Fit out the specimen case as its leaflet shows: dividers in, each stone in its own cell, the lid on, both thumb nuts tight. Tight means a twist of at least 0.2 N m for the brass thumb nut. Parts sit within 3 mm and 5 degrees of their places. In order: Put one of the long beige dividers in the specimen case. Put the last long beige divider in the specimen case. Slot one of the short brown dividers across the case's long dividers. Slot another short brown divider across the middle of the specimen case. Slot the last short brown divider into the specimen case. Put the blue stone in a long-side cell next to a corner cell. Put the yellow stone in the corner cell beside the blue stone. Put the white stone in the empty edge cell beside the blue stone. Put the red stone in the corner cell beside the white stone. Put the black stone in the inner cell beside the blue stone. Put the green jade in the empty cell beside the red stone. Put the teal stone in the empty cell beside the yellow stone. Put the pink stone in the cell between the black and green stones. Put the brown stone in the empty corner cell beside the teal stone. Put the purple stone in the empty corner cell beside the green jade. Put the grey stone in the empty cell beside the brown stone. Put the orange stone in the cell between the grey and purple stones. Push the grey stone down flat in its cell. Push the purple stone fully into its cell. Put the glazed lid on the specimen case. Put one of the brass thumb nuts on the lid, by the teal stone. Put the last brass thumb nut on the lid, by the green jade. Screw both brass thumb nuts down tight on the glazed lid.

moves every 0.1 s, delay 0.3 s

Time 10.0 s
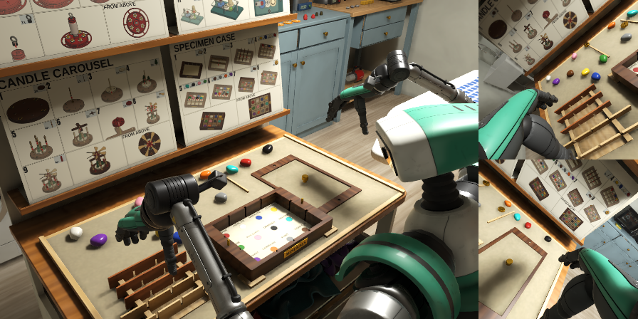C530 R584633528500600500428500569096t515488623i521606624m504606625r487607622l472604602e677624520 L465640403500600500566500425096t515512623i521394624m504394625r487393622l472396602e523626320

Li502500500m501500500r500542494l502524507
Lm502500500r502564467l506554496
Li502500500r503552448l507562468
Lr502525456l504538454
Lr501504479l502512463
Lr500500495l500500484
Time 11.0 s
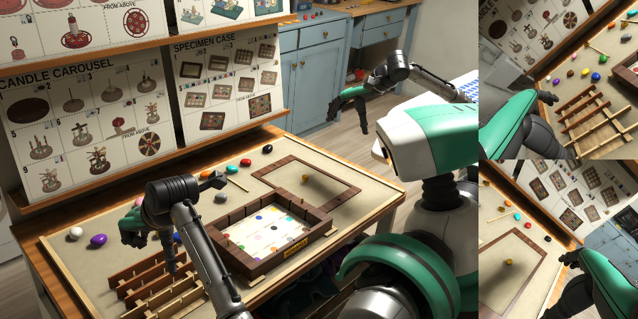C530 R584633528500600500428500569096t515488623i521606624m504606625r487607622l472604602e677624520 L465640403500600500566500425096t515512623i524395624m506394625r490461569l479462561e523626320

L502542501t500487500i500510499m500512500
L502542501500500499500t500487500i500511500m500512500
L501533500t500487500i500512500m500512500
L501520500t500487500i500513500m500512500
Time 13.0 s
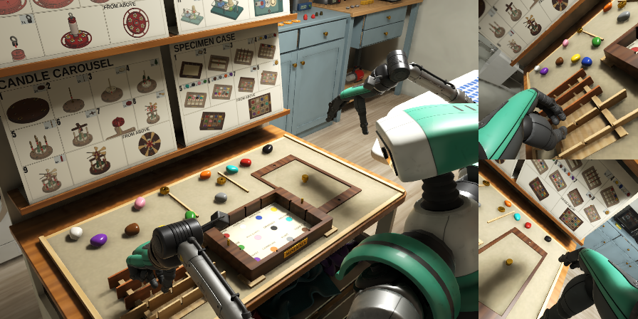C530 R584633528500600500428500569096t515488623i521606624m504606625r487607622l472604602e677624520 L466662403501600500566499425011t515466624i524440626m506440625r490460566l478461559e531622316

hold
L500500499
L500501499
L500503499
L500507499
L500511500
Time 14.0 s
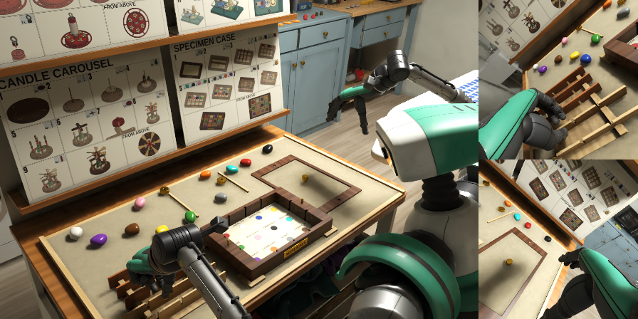C530 R584633528500600500428500569096t515488623i521606624m504606625r487607622l472604602e677624520 L466665402501600500566499425012t515467625i524440626m506440625r490460566l478461559e531622316

hold
hold
Lt500497500i500503500m500502500
L501501500t500494500i500506500m500505500
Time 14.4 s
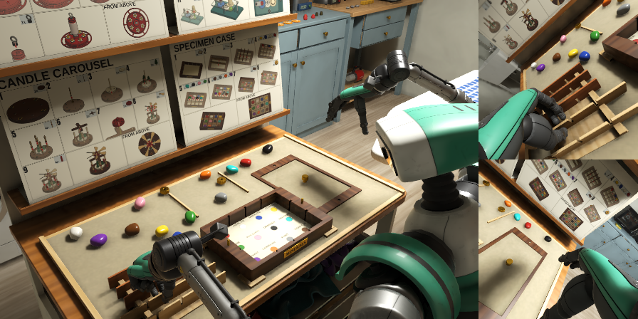C530 R584632528500600500428500569096t515488623i521606624m504606625r487607622l472604602e677624520 L466668402501600501566500425012t515467625i524440626m506440625r490460566l478461559e531622316

Lt500494500i500506500m500505500
Lt500494500i500507500m500505500
hold
Lt501494497i499504498m500502498r500500499
Lt501488495i498506497m500504497r500500497l501500497
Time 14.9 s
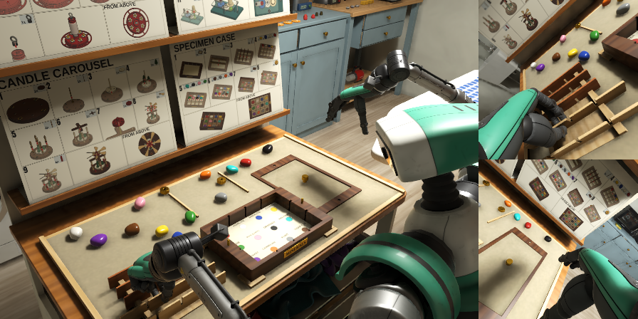C530 R584633528500600500428500569096t515488623i521606624m504606625r487607622l472604602e677624520 L466668402501600501566500425003t515462625i524445626m506445626r490460566l478461559e532622316

Lt502484493i498507496m499506496
L500498500t502485495r500500497
L500497500i498508497r500500497l501500498
L500495500l501499498
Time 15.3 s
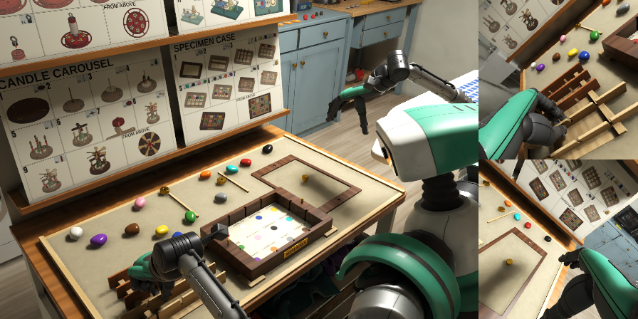C530 R584633528500600500428500569096t515488623i521606624m504606625r487607622l472604602e677624520 L466668402501600501566500425000t515461624i524446626m506446625r490460564l479461558e532622316

L500492500r500500497l500500498
L500484499r500500497l500500498
L501476500
L505466506r500499497l500499498
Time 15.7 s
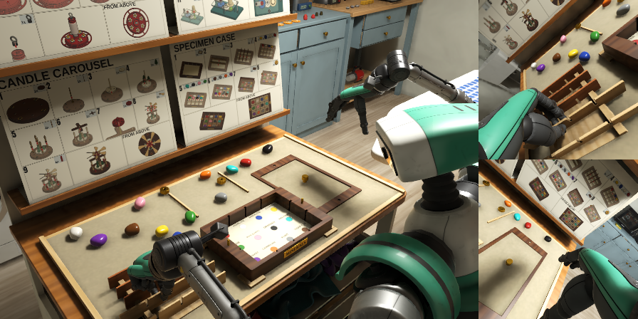C530 R584633528500600500428500569096t515488623i521606624m504606625r487607622l472604602e677624520 L466667402501600501566500425000t515460624i524446626m506446625r490460561l479460555e531622316

L511461514499500500500
L522470527499500501500
L530484537499500501500r500499499l500499499
L533494542499500501500
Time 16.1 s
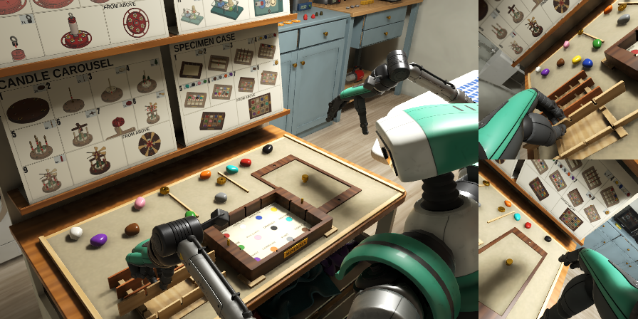C530 R584632528500600500428500569096t515488623i521606624m504606625r487607622l472604602e677624520 L467656404501600501566500425000t515460624i523446626m505446625r490460558l479460553e529623317

L532498541
L532500541r499498499e449561550
L533500542500500501500e453555563
L536498545499500502500e462535567
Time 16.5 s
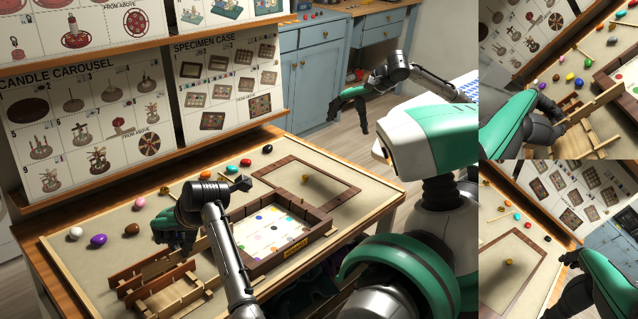C530 R584633528500600500428500569096t515488623i521606624m504606625r487607622l472604602e677624520 L480649419499600499566500425000t515460624i523446626m505446625r490459557l478459551e515634326

L537499546e471516565
L537498546499501501500e479498556
L536500544499501501500e485485549
L534502542499500501500e489478540
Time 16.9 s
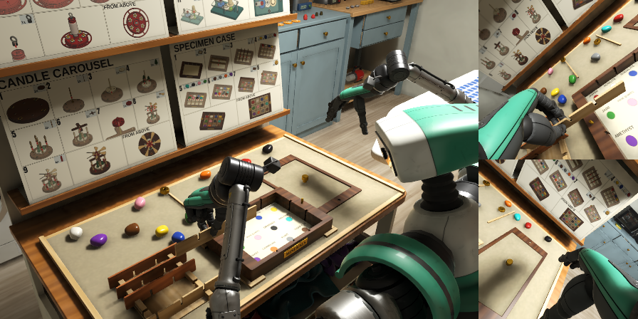C530 R583633528500600500428500569096t515488623i521606624m504606625r487607622l472604602e676624520 L492650433499600499567500425000t515460624i523446626m505446625r490457556l478459551e502649346

L531507539e493478534
L523512529500501500500e497483522
L514515517500501500500e499493510
L506512506
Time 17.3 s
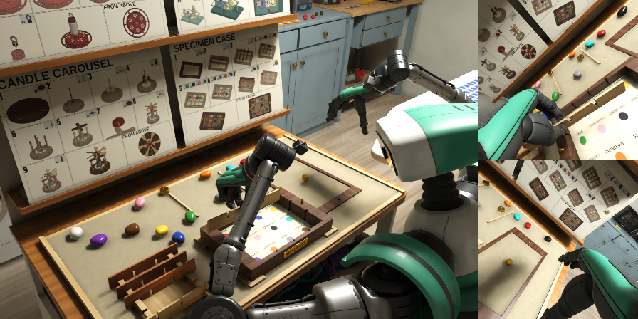C530 R584633528500600500428500569096t515488623i521606624m504606625r487607622l472604602e677624520 L509650453497600497567499425000t515460624i523446626m505446625r490457556l478459551e496643371

hold
hold
L500499500
Lt501487495i498509496m500506498
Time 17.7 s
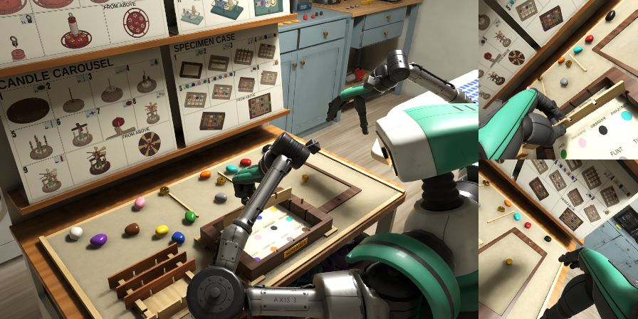C530 R584632528500600500428500569096t515488623i521606624m504606625r487607622l472604602e677624520 L514655460497600496566499425000t515460624i523446626m505446625r490457556l478459551e495641374

L500502500503500502500
L500504500507501503500
L500505499506501503500
L501504499
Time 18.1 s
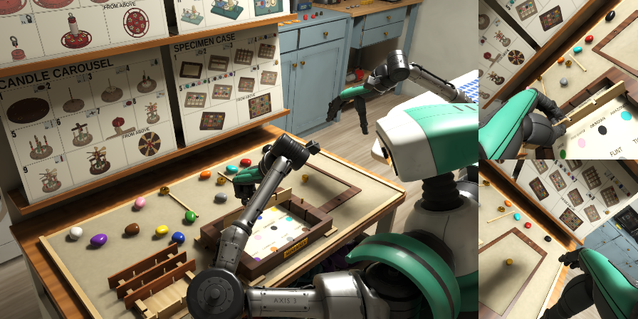C530 R584633528500600500428500569096t515488623i521606624m504606625r487607622l472604602e677624520 L514655460497600497566500425000t514460624i523446626m506446625r490457556l478459551e495641373

L501504500
L501504500
L501504499
L501503498
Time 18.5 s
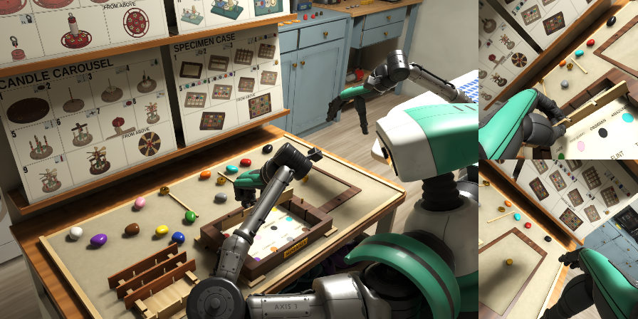C530 R584632528500600500428500569096t515488623i521606624m504606625r487607622l472604602e677624520 L514657460494600503565507424000t514460624i523447625m506446625r490457556l478459551e496643370

L502502498
L502501499499501501500
L502501499
hold
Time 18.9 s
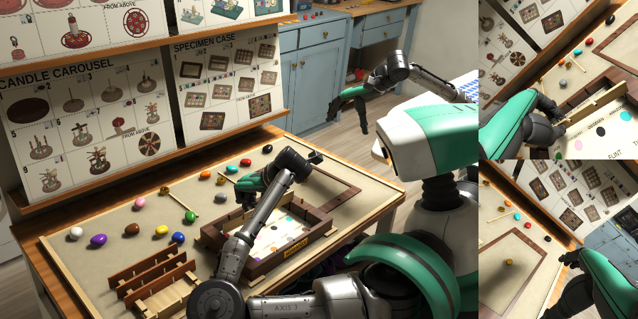C530 R584633528500600500428500569096t515488623i521606624m504606625r487607622l472604602e677624520 L515659459494600503565507424000t514460624i523447625m506446625r490457556l478459551e496644369

hold
L500499500
hold
L500497501500499500500
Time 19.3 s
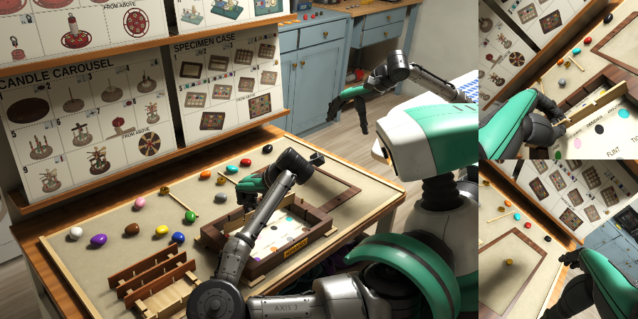C530 R584633528500600500428500569096t515488623i521606624m504606625r487607622l472604602e677624520 L515659459493600502564507424000t514460624i523447625m506446625r490457556l478459551e496644369

L499494501499497501500
L498493501499496502500
L498493501499496502500
L499497501499498502500
L500501501
L500503500
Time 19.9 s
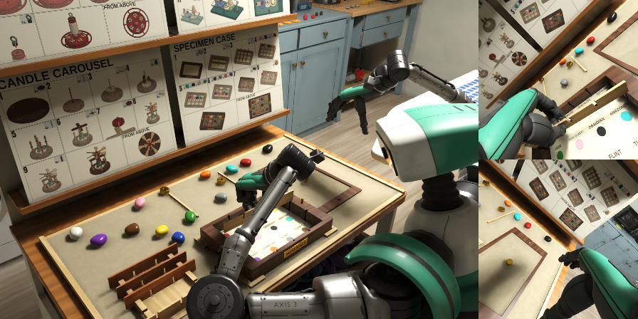C530 R584633528500600500428500569096t515488623i521606624m504606625r487607622l472604602e677624520 L514657460491600501567507426000t514460624i523447625m506446625r490457556l478459551e495642373

L500504499
L501503499
L502503499
L503502498
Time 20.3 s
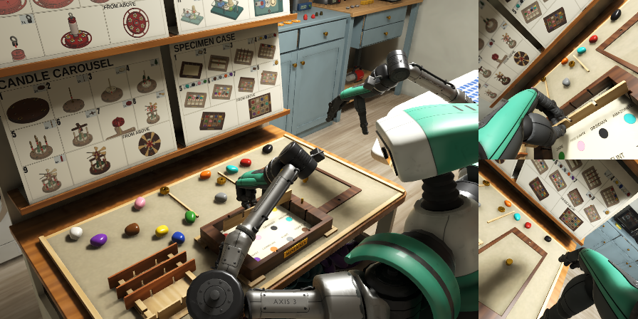C530 R584633528500600500428500569096t515488623i521606624m504606625r487607622l472604602e677624520 L514658460490599500568507427000t514460624i523447625m506446625r490457556l478459551e495642373

L502502498499501500500
hold
hold
L501500500
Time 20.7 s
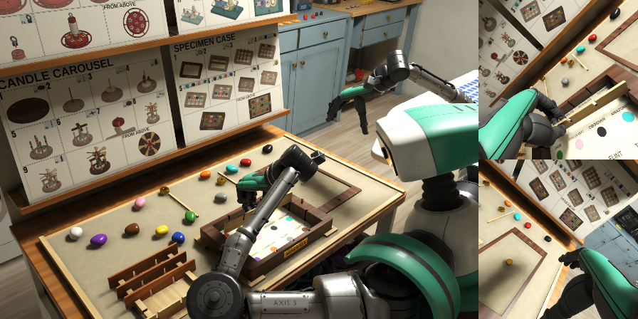C530 R584633528500600500428500569096t515488623i521606624m504606625r487607622l472604602e677624520 L515659459490599500568507427000t514460624i523447625m506446625r490457556l478459551e495643373

hold
hold
L501501501500499500500
L502502502501498500500
L501503502501499499500
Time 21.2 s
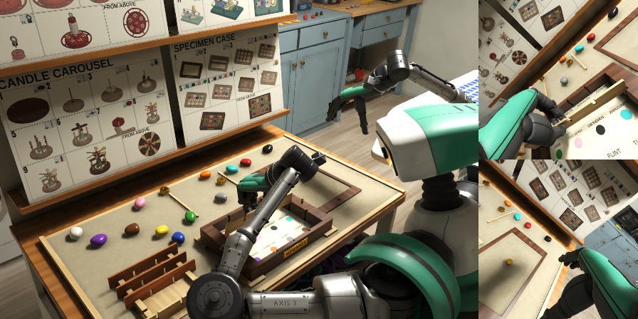C530 R584633528500600500428500569096t515488623i521606624m504606625r487607622l472604602e677624520 L515659459490599500567507426000t514460624i523446625m506446625r490457556l478459551e495643373

L500504501502500498500
L500504501502501498500t503486495i499508497m500507496
L500503501502501499500
L500502501501501499500
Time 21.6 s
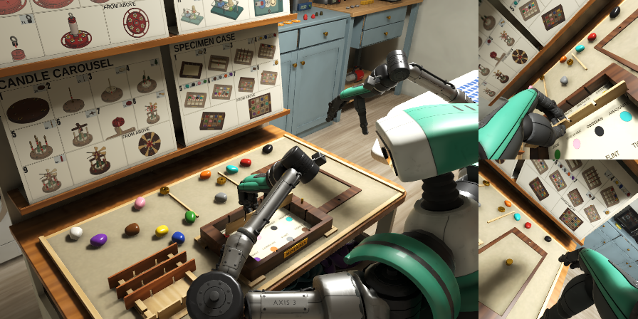C530 R583633528500600500428500569096t515488623i521606624m504606625r487607622l472604602e677624520 L515660460490599500569507428000t514460624i523447625m506446625r490457556l478459551e495643373

L500502501501501499500
L500501501501501499500
hold
hold
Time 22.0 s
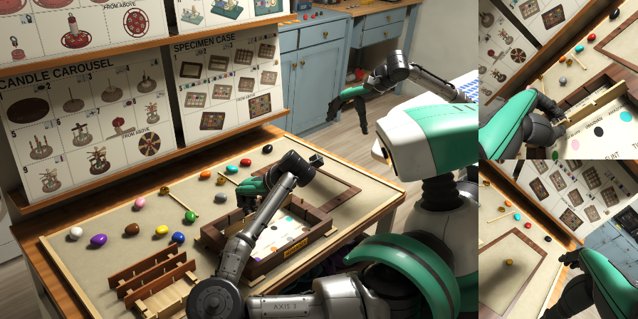C530 R583632528500600500428500569096t515488623i521606624m504606625r487607622l472604602e677624520 L515662460492600502568507427000t514460624i524447625m506446625r490457556l478459551e496645371

L501501500t504483494i498509497m499508496
L500503498500499500500t505479492i497511496m499510495
L500506498t505478491i497511495
L501510499i497512495
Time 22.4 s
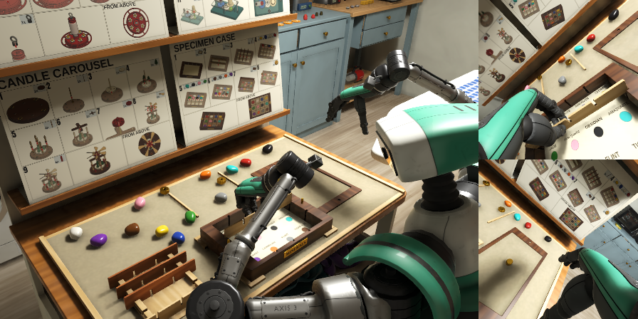C530 R583632528500600500428500569096t515488623i521606624m504606625r487607622l472604602e677624520 L515662460493600503568507427000t514460624i524447625m506446625r490457556l478459551e496645370

L501512500
L500512500m499511494
L501509500
L501506500
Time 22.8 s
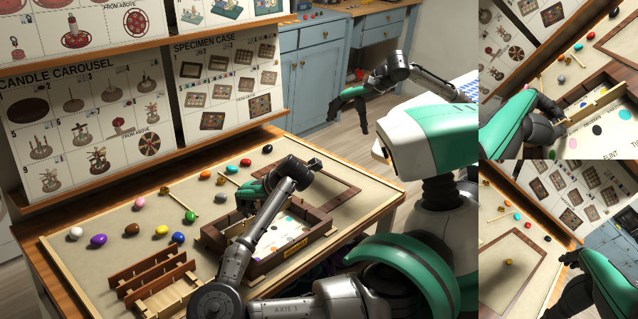C530 R584633528500600500428500569096t515488623i521606624m504606625r487607622l472604602e677624520 L515665460493600503569507428000t515460624i525447626m506446625r490457556l478459551e496646369

hold
L500501500
hold
hold
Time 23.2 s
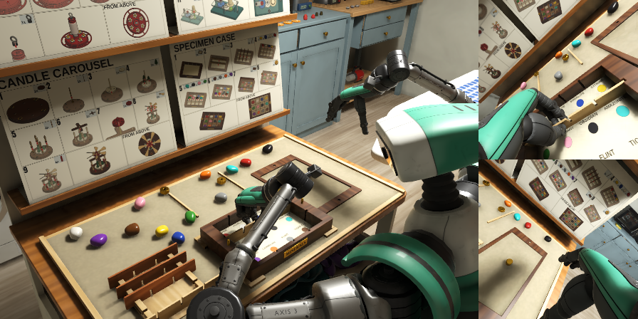C530 R584633528500600500428500569096t515488623i521606624m504606625r487607622l472604602e677624520 L515668460493600503569507428000t515460624i525447626m506446625r490457556l478459551e496648368

Lt502489496i498506497m500505497
L500500500t501500500i500501500m500501500
L500499499t500501500i500499500m500499500
Lt500501500i500498500m500498500
L500498500t500502500i500498500m500498500
L500494500t500502500i500497500m500497500
L500485500t500504500i499495500m500496500r500501504l500501502e499491502
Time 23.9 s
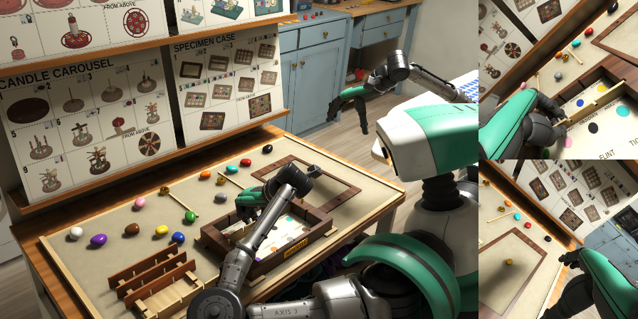C530 R584633528500600500428500569096t515488623i521606624m504606625r487607622l472604602e677624520 L515668459493600503568507427002t515462625i525446626m506445625r490457556l478459551e496648368

L499477497m500497500l501503503
L493470487500500499500r500502507l501502505
L485469475l500501503
L477477463500500498500r500499503l500500502
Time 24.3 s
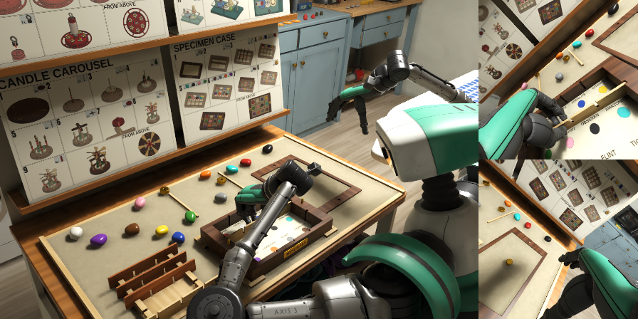C530 R583632528500600500428500569096t515488623i521606624m504606625r487607622l472604602e677624520 L515664459493600503568507427009t515465625i525442626m506441625r490458558l478459552e496645369

L472489456499501498500m501500500r500500502l500500502
L470498452499501498500r500500502
L470500452r500501503l501500502
L470500452499500498500r500500501l501500502
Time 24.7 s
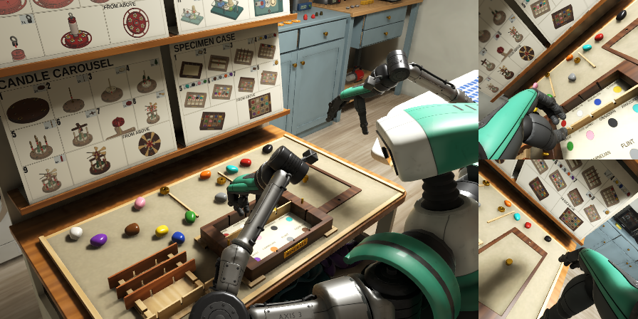C530 R584633528500600500428500569096t515488623i521606624m504606625r487607622l472604602e677624520 L507654448495600503569506427012t515466624i524440626m506440625r490459563l478461556e499641352

L470500452499501498500r500501501
L470500452499501498500l500500501e543486456
L470500451e542489464
L470500451500500498500e538493472
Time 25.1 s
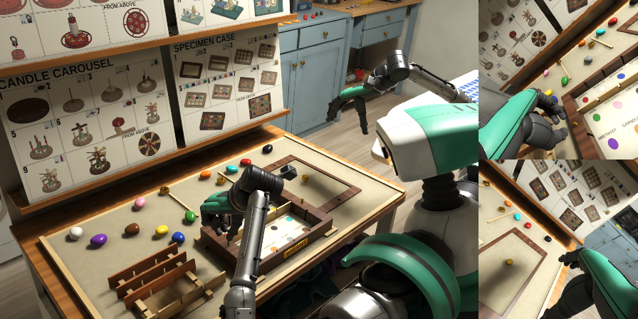C530 R584633528500600500428500569096t515488623i521606624m504606625r487607622l472604602e677624520 L494654429497600502568503427012t515466624i524440626m507440625r490459566l479461559e514637327

L470502452500500498500
L472509456499501498500
L475515462
L484519475
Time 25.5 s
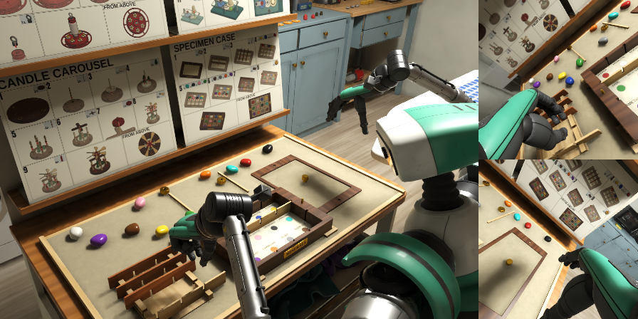C530 R584632528500600500428500569096t515488623i521606624m504606625r487607622l472604602e677624520 L481654409500600502567502426012t515466624i524440626m507440625r490460566l478461560e530633314

L492519487500500499500
L498513496
hold
hold
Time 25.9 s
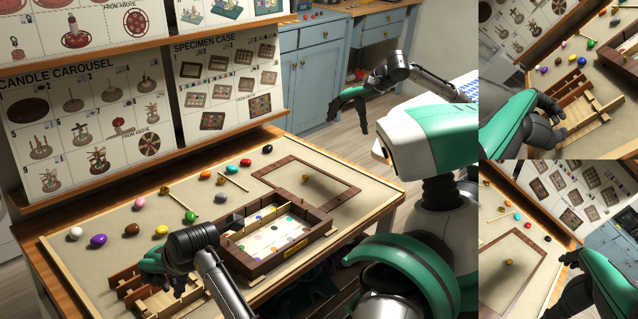C530 R583633528500600500428500569096t515488623i521606624m504606625r487607622l472604602e677624520 L473659396501600501567500425012t515466624i524440626m507440625r490460566l478461560e536632311

hold
L501502500499500501500
L501506500
L500510500
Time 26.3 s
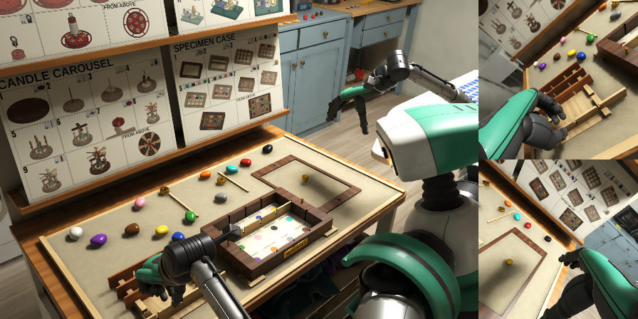C530 R584633528500600500428500569096t515488623i521606624m504606625r487607622l472604602e677624520 L472663395502600501567500425012t515466624i524440626m507440625r490460566l478461560e537631311

L500511500
L500509501
L501506500
L501503500
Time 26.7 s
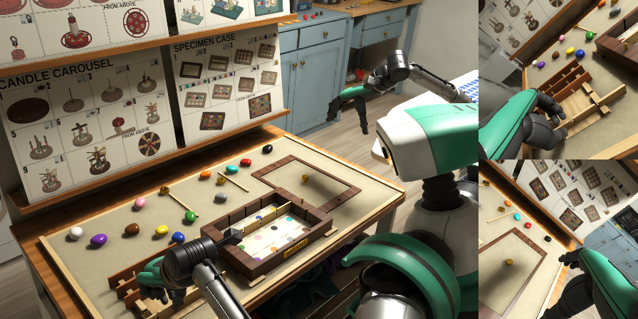C530 R584633528500600500428500569096t515488623i521606624m504606625r487607622l472604602e677624520 L472666395501600500567500425012t515466624i524440626m507440625r490460566l478461560e538631310

L500501500
hold
hold
L500500500t500497500i500504500m500503500
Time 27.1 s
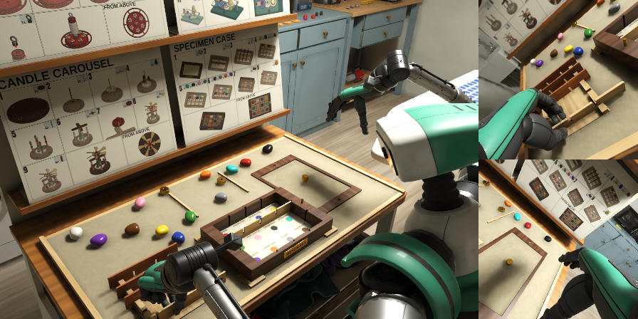C530 R584633528500600500428500569096t515488623i521606624m504606625r487607622l472604602e677624520 L472668395501600500567500425012t515466624i524440626m507440625r490460566l478461560e538631310

Lt500495500i500506500m500505500
L500501500t500495500i499506500m500505500
Lt500495500i499507500m500505500
Lt500495500m500505500
Lt501495498i499503498m499502499
Lt501489496i499505497m499504497r500500497l501499498
